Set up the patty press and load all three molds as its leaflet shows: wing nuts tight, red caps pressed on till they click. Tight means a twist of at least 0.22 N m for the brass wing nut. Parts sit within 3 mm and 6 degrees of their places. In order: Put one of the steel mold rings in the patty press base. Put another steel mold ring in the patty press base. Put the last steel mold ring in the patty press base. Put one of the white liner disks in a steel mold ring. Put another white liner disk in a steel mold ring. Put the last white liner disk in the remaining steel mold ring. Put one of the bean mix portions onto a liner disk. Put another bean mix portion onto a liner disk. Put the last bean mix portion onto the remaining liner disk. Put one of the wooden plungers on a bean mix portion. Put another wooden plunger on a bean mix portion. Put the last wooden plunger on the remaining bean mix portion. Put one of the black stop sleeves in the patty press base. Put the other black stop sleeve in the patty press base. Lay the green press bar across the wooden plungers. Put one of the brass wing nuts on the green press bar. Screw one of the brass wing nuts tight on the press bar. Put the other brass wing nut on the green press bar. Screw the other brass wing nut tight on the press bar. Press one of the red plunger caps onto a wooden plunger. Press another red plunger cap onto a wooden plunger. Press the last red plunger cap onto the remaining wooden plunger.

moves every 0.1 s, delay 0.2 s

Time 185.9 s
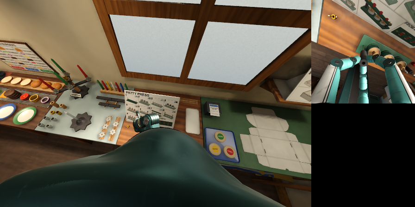C559 R479681304500600498598499479016t500484652i515509652m487508653e504645240

Rt501507497i490491494m507497497
Rt501507497i490491494m507497497
R500500500t501507497i490491494m507497497
R500501500t501507497i490491494m507497497
R500510500t501507497i490491494m507497497
R500522500t501507497i490491494m507498497
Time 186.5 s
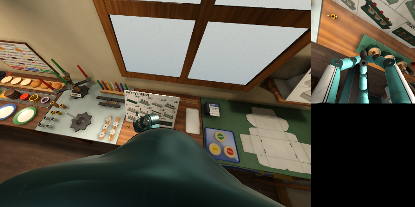C559 R479681304500600498598499479016t500484652i515509652m487508653e504645239

R500530500t501507497i490491494m507498497
R500534500t501507497i489491494m507497497
R500532500t501508497i488490493m509496496
R500526500500500500500t501509496i487489492m511496495
